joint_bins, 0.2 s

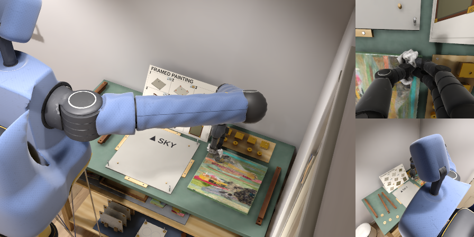R joints 87 57 -122 90 -56 -1 125, 716 -521 41, -1 0 -100, 100 -4 -1, 0, tips 0 -10 177, 15 3 178, -15 4 179. Torso joints 928. Base. Camera -646 -853 1571, 66 27 -70, 42 -91 5

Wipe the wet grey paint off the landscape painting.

131 136 123 142 130 122 131 0 128 128 128 128 128 128 128 128 128 127 128 128 128
